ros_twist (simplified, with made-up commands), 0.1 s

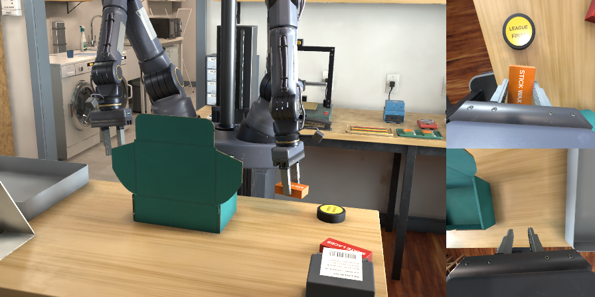R 386 -227 142, 14 14 -98, -1 -99 -14, 30. L 341 282 70, 4 13 -99, 96 -27 0, 49. Base. Camera 1635 426 549, -93 -25 -28, -26 97 1

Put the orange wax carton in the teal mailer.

right_twist: {linear: {x: 0.000, y: 0.000, z: 0.000}, angular: {x: 0.00, y: 0.00, z: 0.00}}
right_gripper: {position: 0.030}
left_twist: {linear: {x: 0.000, y: 0.000, z: 0.000}, angular: {x: 0.00, y: 0.00, z: 0.00}}
left_gripper: {position: 0.047}
cmd_vel: {linear: {x: 0.000, y: 0.000}, angular: {z: 0.00}}
